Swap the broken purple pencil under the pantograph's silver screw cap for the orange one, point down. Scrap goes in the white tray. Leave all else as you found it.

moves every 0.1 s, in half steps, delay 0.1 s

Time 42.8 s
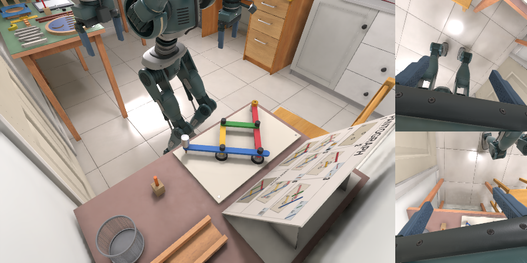C548 R426582421501600501557499582110e492527456 L532609479500600500443500418110e574560541

hold
B502499496
B508496486
B516491472
B525487457
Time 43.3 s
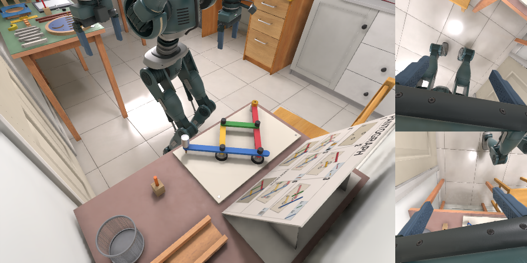C548 R423582420501600500560500580110e491527452 L531608474500600500439500420110e576560534

B531483445
B536480435
B540477428
B542475424
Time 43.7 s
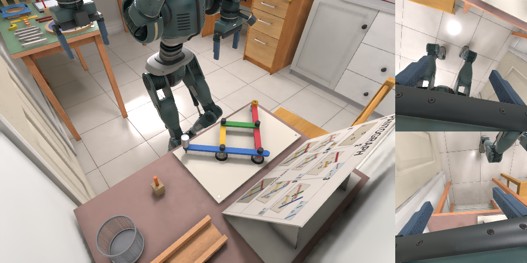C548 R410582415501600500573499568110e482527435 L526608448500600500426500432110e580560499

B543475423
B541476426
B538478430
B533481439
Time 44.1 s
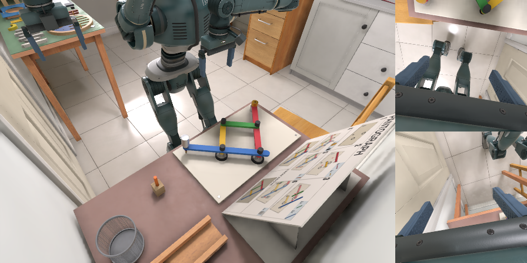C548 R392583411501600500586499550110e466527415 L512609419500600500413500450110e577560457

B528484449
B521488462
B514493475
hold
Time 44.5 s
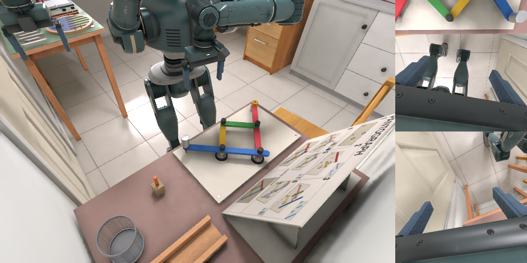C548 R382583411501600500592499540110e456527406 L502609404500600500408500461110e571560434

hold
hold
hold
hold
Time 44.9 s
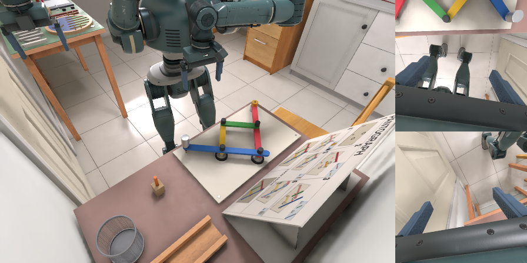C548 R382582412501600500592499540110e456527406 L502608405500600500408500461110e571560434

hold
hold
R504516496500490500460 L494508484500498500460
R510534488500480500460 L486516464500494500460
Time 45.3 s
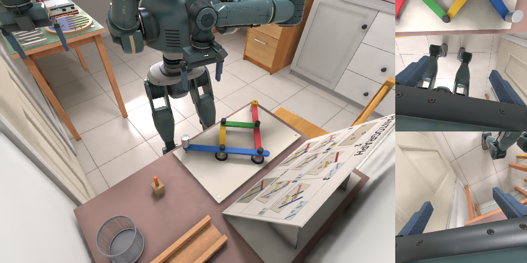C548 R382584411501600500591499542108e457527406 L502609403500600500408500461109e570561434

R516556480500466500460 L473528440500490500460
R520574474500456500460 L467534420500486500460
R524592470500446500460e514506500 L461540408500484500460
R528604464500438500460e508506500 L459544400500482500466
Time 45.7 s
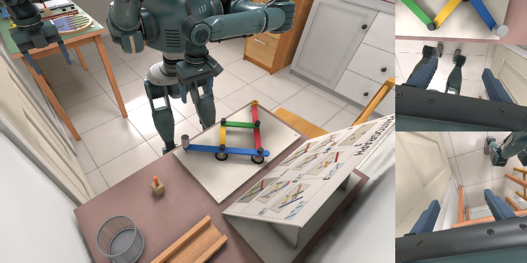C548 R386598406501600501574499567072e459529405 L496616388500600501412500452073e559565428

R530606464498436500460e502506494 L461542406498482500500
R530606464498436500463e496510486 L465538416498484500500
R526594470498444500500e490508484 L475528438498490500500
R522578474500454500500e488508484 L484518458498494500500
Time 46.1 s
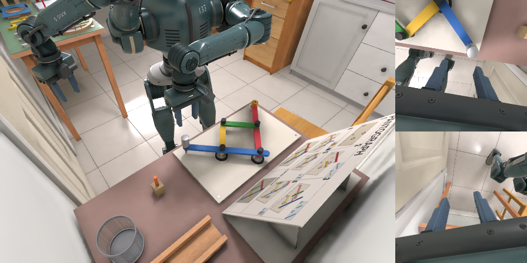C548 R392620399500600500538500592036e459531403 L488623371500600501418501443048e542570423

R516556482500466500500 L492508478498496500500
R512536488498476500500
R506520494498488500500
L500500500
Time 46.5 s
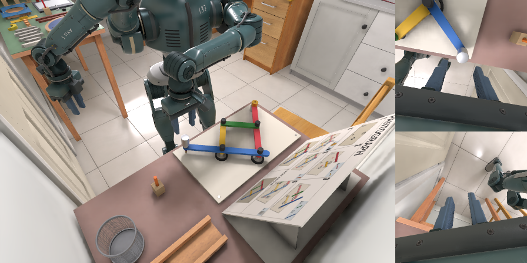C548 R394629397500600500520500598026e456532401 L487624368500600500419500442048e539571423

hold
hold
L500506500500518502500
L500514498500538502500
L500522496500560500500
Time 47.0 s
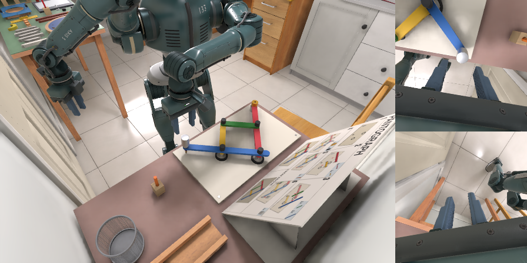C548 R394629396500600500520500598026e456532401 L487625368500600500414500449048e539572423

L498528496500576500500
L498534496500588500500
L500536496500592500500
L500536498500586500500
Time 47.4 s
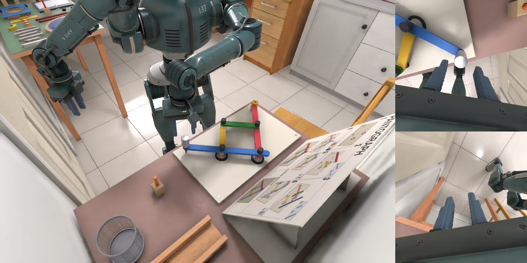C548 R394629396500600500520500598026e456532401 L487631367500600500400500502048e538576422

L500532500500578500500
L500526500500560500500
L500518500500540500500
L500510500500520500500
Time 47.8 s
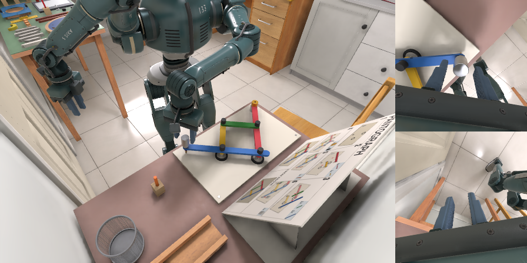C548 R394629396500600500520500598026e456532401 L487637367500600500413500550048e538579422

L500504500500508500500
hold
hold
L500502500500498500489
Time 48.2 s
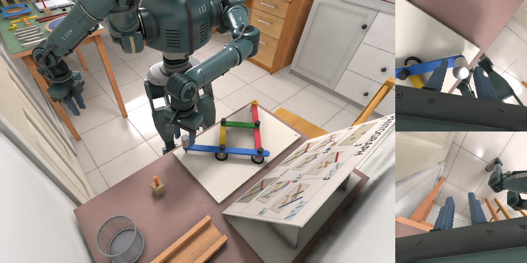C548 R394629396500600500520500598026e456532401 L487638367500600500417500555048e538580422

L500502500498498500460
L500502500498498500460
L502500500500498500467
hold
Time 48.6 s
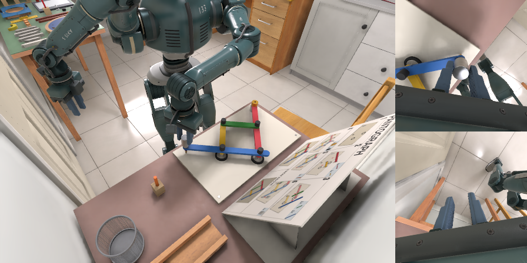C548 R394629396500600500520500598026e456532401 L487639367500600499416500554027e539580422

L500500500500492500500
L500500500500456500500
L500500502500414500500
L500500502502388500500
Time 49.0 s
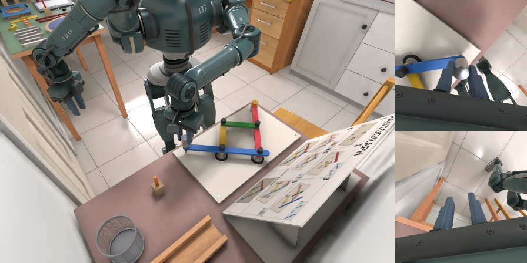C548 R394629396500600500520500598026e456532401 L487639367500600499407500537026e539580422

L500500502502382500500
L500500500502382500500
L500500500500384500500
L498500500500384500500
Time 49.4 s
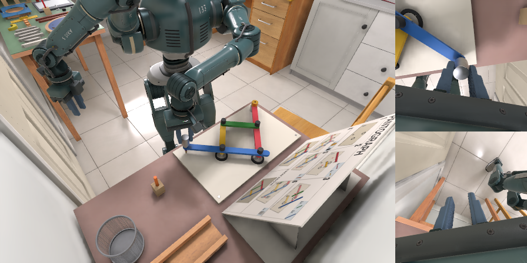C548 R394629396500600500520500598026e456532401 L487639367500600500410500456026e539579422

L498500500500384500500
L498500500500384502500
L500500500500382502500
L500500500500384502500
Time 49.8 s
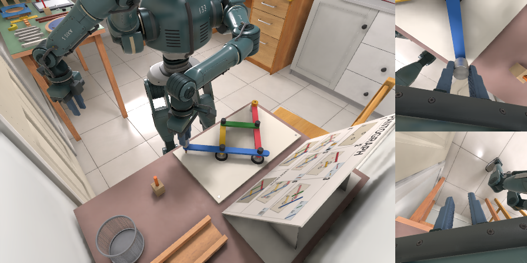C548 R394629396500600500520500598026e456532401 L487638367500600500473500404026e539578422

L500500500500384502500
L498500500500384502500
L498500500500384502500
L498500500502384502500
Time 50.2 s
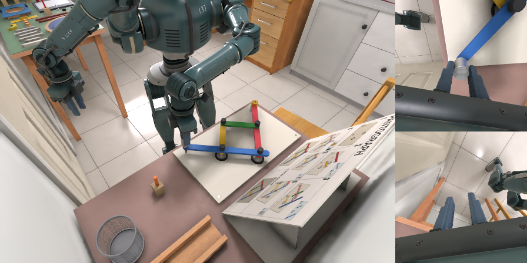C548 R394629396500600500520500598026e456532401 L487638367501600499553499415026e538577422

L500500500500384502500
L500500500500382502500
L500500500500382502500
L500500500500384502500
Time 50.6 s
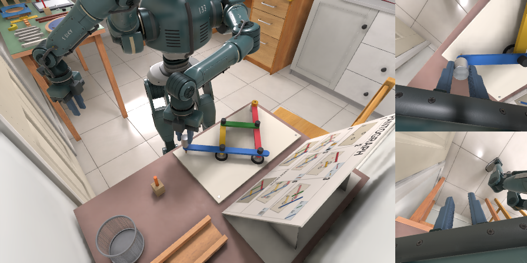C548 R394629396500600500520500598026e456532401 L487638367500600500598500483026e538577422

L498500500500384502500
L500500500502384502500
L500500500502384502500
L500500500500384500500
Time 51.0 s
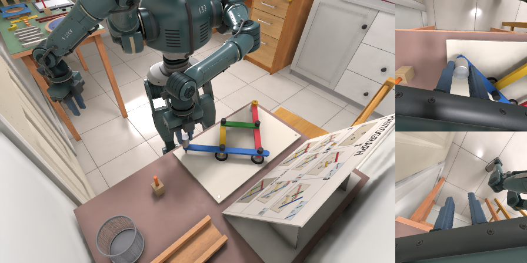C548 R394629396500600500520500598026e456532401 L487638367500600500579500561026e538576422

L500500500500384500500e498486502
L500500500500384500500
L500500500500384500500
L500500500500384500500
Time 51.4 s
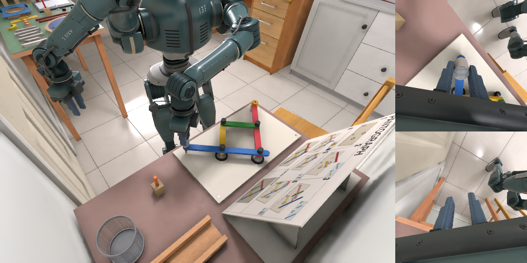C548 R394629396500600500520500598026e457532401 L487638367500600500508500600026e538573423

L500500500500392500500
L500500500500428500500
hold
hold
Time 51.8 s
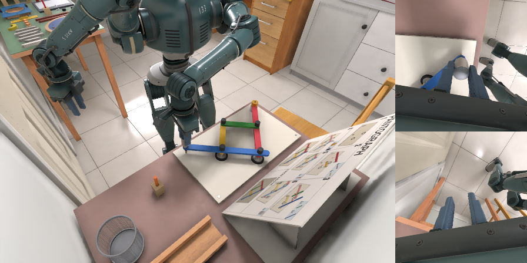C548 R394629396500600500520500598026e457532401 L487638367500600500448500586026e537572423

hold
L500500500500500500510
hold
hold
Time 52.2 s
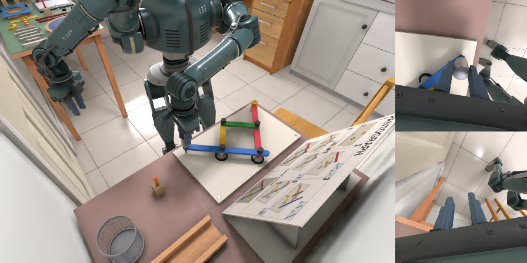C548 R394629396500600500520500598026e457532401 L487638367500600500448500586036e537572423

hold
L500500500500524500500
L500500500500568500500
L500500500500604500500
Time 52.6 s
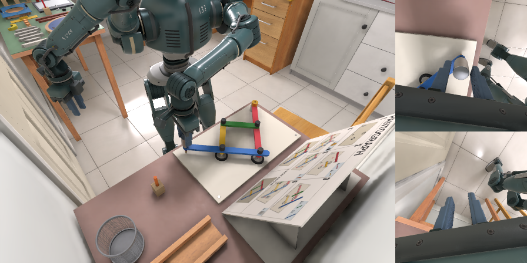C548 R394629396500600500520500598026e457532401 L487638367500600500459500591036e537573423

L500500500500616500500
L500500500500616500500
L500500500500616500500
L500500500500618500500
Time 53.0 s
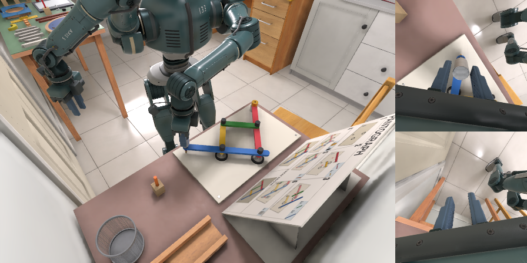C548 R394629396500600500520500598026e457532401 L487638367500600500538500592036e538574423

L500500500500616500500
L500500500498614500500
L500500500498614500500
L500500500500616500500
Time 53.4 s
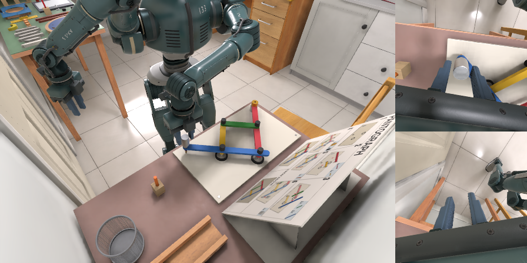C548 R394629396500600500520500598026e457532401 L487638367500600500594500534036e538576422

L500500500500616500500
L500500500500616500500
L500500500500618500500
L500500500500618500500
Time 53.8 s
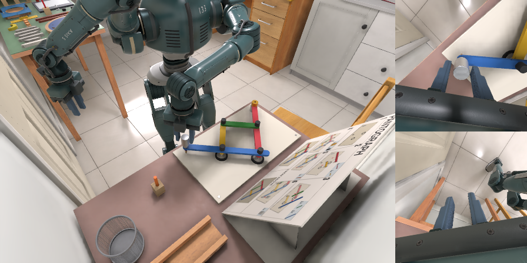C548 R394629396500600500520500598026e457532401 L487638367500600500588500453036e538577422

L500500500500616502500
L500500500500616502500
L500502500500614500500
L500502500498616500500
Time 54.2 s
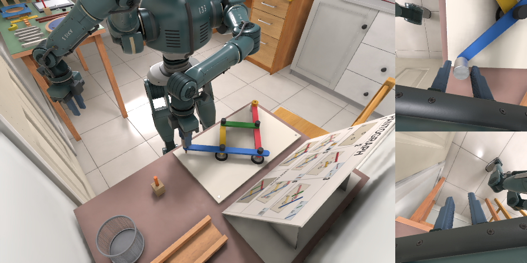C548 R394629396500600500520500598026e457532401 L487638367500600500525500403036e539578422

L500500500498616500500
L500498500500616500500
L500500500500618500500
L500500500500616500500
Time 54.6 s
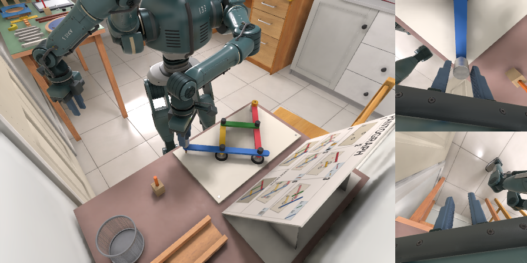C548 R394629396500600500520500598026e457532401 L487638367500600500445500416036e539579422

L500500500500616500500
L500500500500616500500
L500500500500616500500
L500500500500616500500
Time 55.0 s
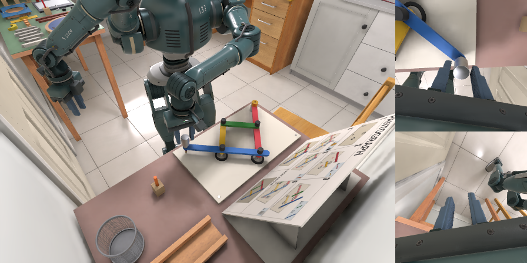C548 R394629396500600500520500598026e457532401 L487638367500600500401500484036e539579422

L500500500500618500500
L500500500500592500500
L500500500500546500500
hold
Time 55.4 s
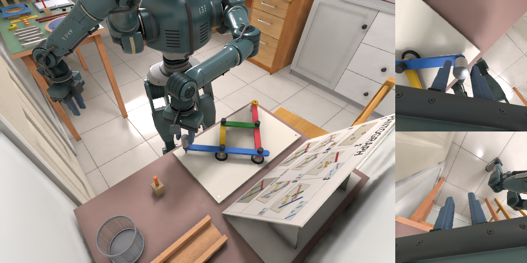C548 R394629396500600500520500598026e457532401 L487638367500600500415500553036e539580422

hold
L500500500500500500464
hold
hold
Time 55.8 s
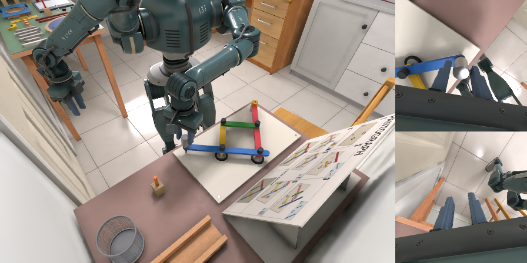C548 R394629396500600500520500598026e457532401 L487638367500600500416500554027e539580422

hold
L500500500500474500500
L500500500500430500500
L500500500500398500500
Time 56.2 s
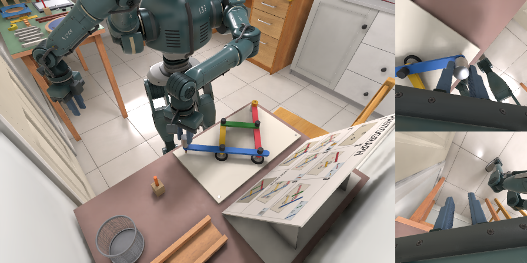C548 R394629396500600500520500598026e457532401 L487638367500600500410500543026e539580422

L500500500500388500500
L500500500500384500500
L500500500500384500500
L500500500500384500500
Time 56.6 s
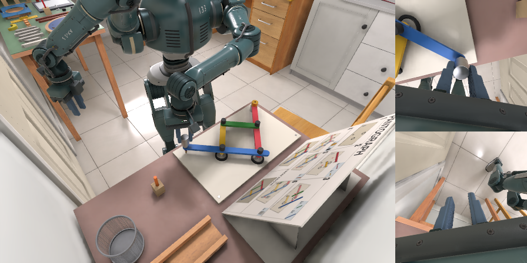C548 R394629396500600500520500598026e457532401 L487638367500600500406500465026e539579422

L500500500502382500500
L500500500502382500500
L500500500500384500500
L500500500500384500500
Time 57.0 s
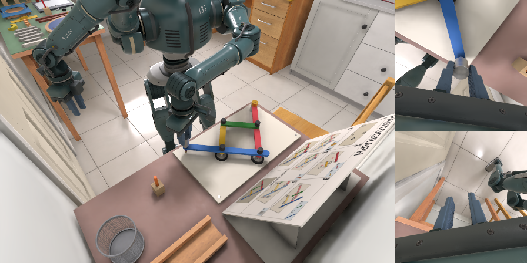C548 R394629396500600500520500598026e457532401 L487638367500600500464500407026e539578422

L500500500500384500500
L500500500500384500500
L500500500500384502500
L500500500500382502500
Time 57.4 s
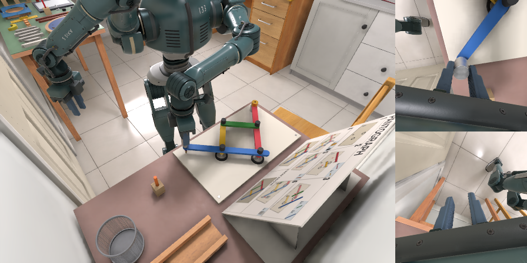C548 R394629396500600500520500598026e457532401 L487638367500600500544499410026e539578422

L500502500502382502500
L498502500502386502500
L498500500500386502500
L498500500500384502500
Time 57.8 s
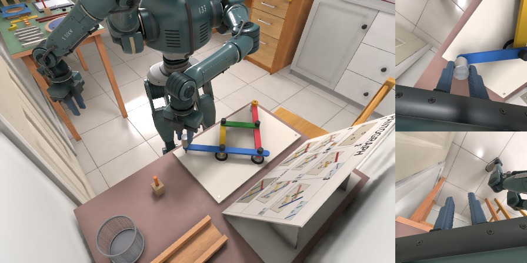C548 R394629396500600500520500598026e457532401 L487638367501600500596499472026e538577422

L498500500500384502500
L500500500500382502500e500488500
L500500500500384502500
L500500500500384502500
